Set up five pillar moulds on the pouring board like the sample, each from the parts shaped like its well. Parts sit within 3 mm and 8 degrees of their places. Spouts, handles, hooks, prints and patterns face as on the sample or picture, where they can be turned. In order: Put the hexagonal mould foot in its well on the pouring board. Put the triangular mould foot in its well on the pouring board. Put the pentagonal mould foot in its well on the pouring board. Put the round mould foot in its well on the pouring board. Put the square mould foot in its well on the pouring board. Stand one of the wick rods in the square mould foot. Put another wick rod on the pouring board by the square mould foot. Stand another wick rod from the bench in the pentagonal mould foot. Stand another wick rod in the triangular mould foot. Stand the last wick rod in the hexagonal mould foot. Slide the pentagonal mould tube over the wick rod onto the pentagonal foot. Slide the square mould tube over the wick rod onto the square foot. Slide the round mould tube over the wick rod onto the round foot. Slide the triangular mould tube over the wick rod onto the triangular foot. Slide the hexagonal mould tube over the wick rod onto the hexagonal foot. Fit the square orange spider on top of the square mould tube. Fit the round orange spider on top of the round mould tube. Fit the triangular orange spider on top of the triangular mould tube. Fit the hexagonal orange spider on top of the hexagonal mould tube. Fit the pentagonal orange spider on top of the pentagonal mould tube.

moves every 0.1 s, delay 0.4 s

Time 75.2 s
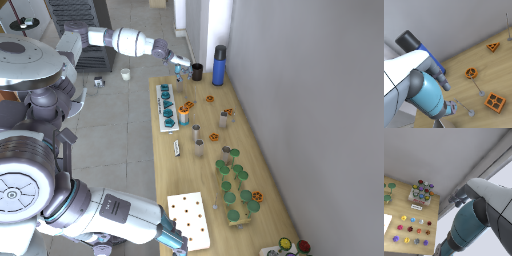C546 R477620292500600500599500488119t521486652i530630654m506630655e403648233 L490732578509600503405510469014t522467653i523419655m508446593e347659573

L501507501501500500500t500500501i500497500m500500501
L501512501
L500515500
L500517500
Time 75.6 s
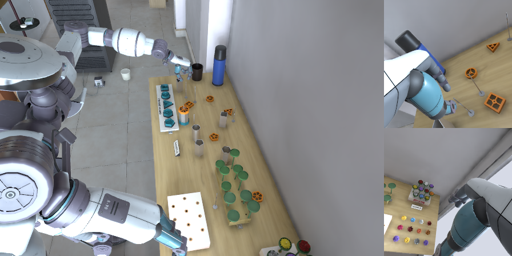C546 R477620292500600500599500488119t521486652i530630654m506630655e403648233 L490732578510600503405510469010t522465653i524422654m508446592e347659573

L500519501
L500518501
L500516500
L500512499
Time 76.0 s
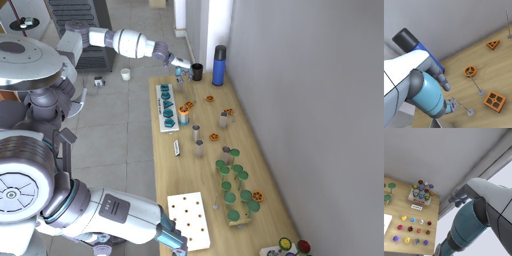C546 R477620292500600500599500488119t521486652i530630654m506630655e403648233 L491736578509599504405510469011t522465654i524420654m508446593e348659573

L500506500
hold
hold
L499501499t500497499i499498500
